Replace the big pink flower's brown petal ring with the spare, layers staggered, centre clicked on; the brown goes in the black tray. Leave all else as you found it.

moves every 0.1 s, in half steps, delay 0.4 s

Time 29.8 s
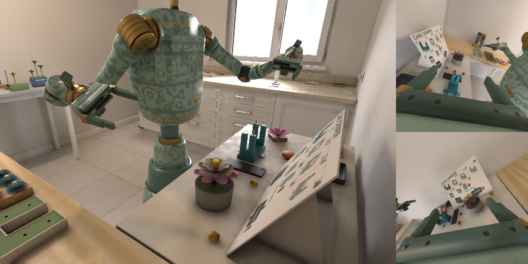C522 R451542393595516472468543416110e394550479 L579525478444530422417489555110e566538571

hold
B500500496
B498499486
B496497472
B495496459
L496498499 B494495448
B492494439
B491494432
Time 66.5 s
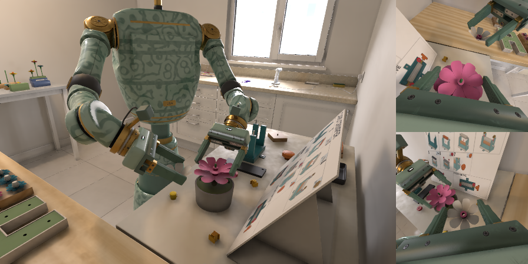C522 R491566356583556509510500401070e412533416 L509575377455557431416500555097e535545487

hold
hold
L499498502500500500514
hold
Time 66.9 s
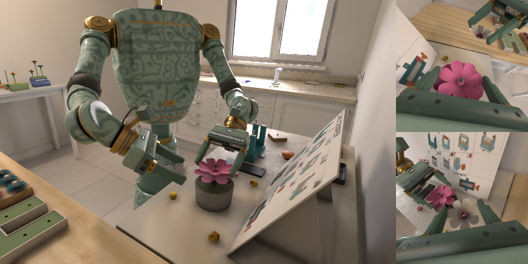C522 R491566356583556509510500401070e412533416 L509577377455557431416500555096e535546487

hold
hold
hold
hold
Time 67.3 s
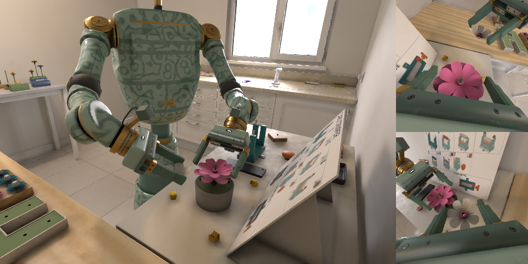C522 R491566356583556509510500401070e412533416 L509577377455557431416500555110e535546487

hold
hold
L500482500
R503498505 L501466502
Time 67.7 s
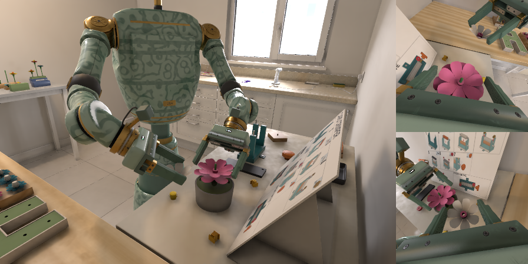C522 R491566356583556509510500401070e412533416 L509577377455557431416500555110e535546487

R519498520 L512466516
R539498538499500502500e509528519 L522472533
R559496556499500504500e516534525 L533468551
R571496566499500504500e522532527 L543462562
R575496571499498504500 L546460567
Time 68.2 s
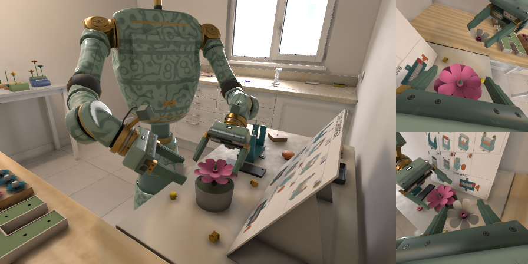C522 R491566356583556509510500401070e412533416 L509573377455557431416500555110e536545487

R572498568499498504500 L542460564
R554510553 L535466552
R534522535 L525476538
R516516517500500500500 L513488520
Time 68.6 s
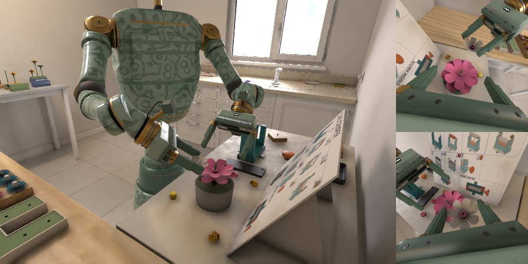C522 R501566365581557508510500401070e415539421 L515567385455557431416500555110e545548496

hold
R498500499
R498500499
hold
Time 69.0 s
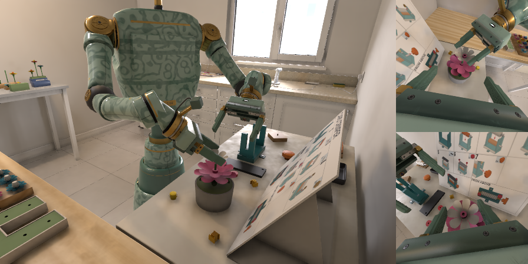C522 R515568379580559509511499401070e420543425 L524559399455557431416500555110e554548506

hold
hold
R498504499
R498508499
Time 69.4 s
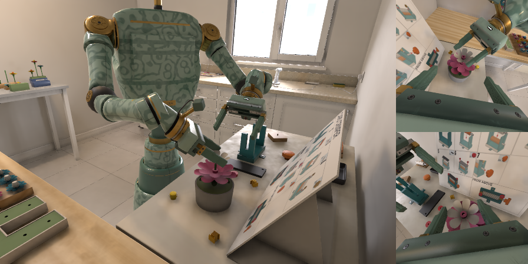C522 R516569379580559509511499401070e420544426 L524559399455557432417500555110e555547506

R499508502
R499506502
R499506502
R499506502
R500506500
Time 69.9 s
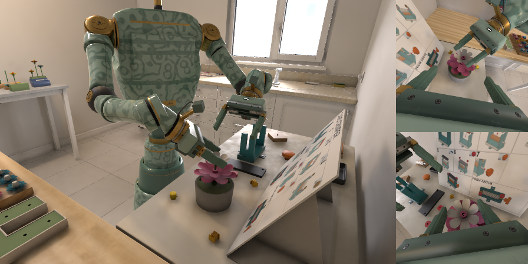C522 R515570379580559509511499401070e420544426 L524559399455557432417500555110e555547506

R500504500
hold
R499500502
hold
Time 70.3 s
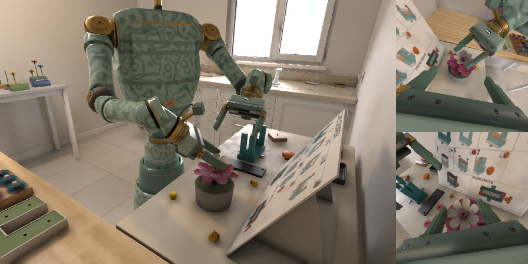C522 R515572379580559509511499401070e420544426 L524559399455557432417500555110e555547506

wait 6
R498500501
R498504501
R500506500
R500508500
R499506502
R499506502
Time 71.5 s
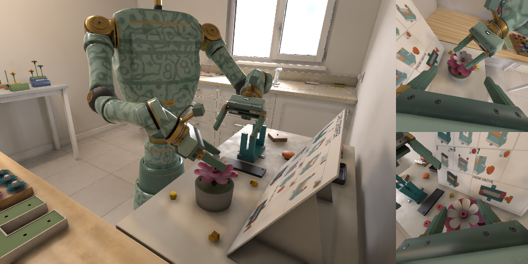C522 R515572379580559509511499401070e420544426 L524559399455557432417500555110e555547506

hold
hold
hold
R500500500500500500515
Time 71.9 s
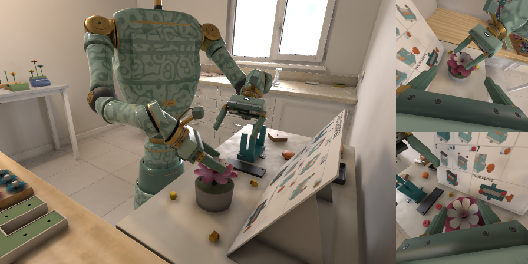C522 R515574379580559509511499401070e421545427 L524559399455557432417500555110e555547506

hold
hold
R499498502
hold
hold
